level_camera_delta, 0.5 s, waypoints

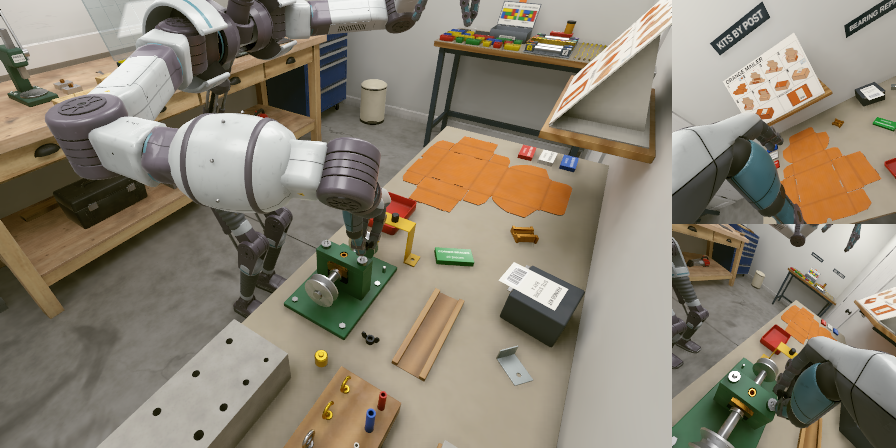R 57 493 556, 0 100 -1, 48 0 88, 6, tips 20 43 153, 34 68 155, 9 72 154. L 293 194 1154, 0 100 0, -91 0 42, 119, tips 22 14 152, 30 -130 154, 6 -130 154. Base. Camera 656, 0 63 78, 100 0 0

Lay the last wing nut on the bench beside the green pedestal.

R531508473500505500494t501514496i498493497m500494497 L500500500 B500500500
